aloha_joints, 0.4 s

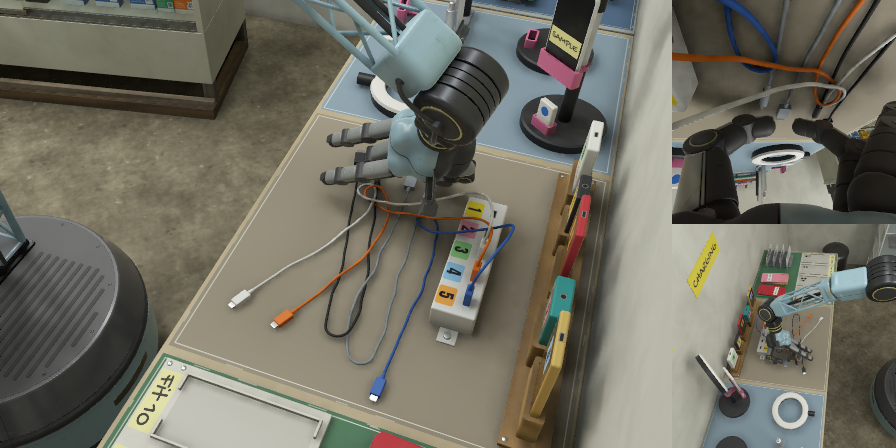R joints -7 70 -11 55 37 74 152, 876 147 23, -25 42 -87, -96 -25 15, 20, tips 0 -23 158, 30 124 157, 0 20 160, -30 123 158. Torso joints 521. Camera 1022 -598 721, -23 64 -73, 94 33 -1
[-0.118, 1.223, -0.188, 0.968, 0.649, 1.297, 2.661, 0.13, 0.000, -0.023, 0.158, 0.030, 0.124, 0.157, 0.000, 0.020, 0.160, -0.030, 0.123, 0.158, 0.521]

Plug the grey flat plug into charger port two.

[-0.123, 1.233, -0.185, 0.968, 0.650, 1.287, 2.658, 0.13, 0.000, -0.023, 0.158, 0.030, 0.124, 0.158, 0.000, 0.020, 0.160, -0.030, 0.125, 0.157, 0.521]
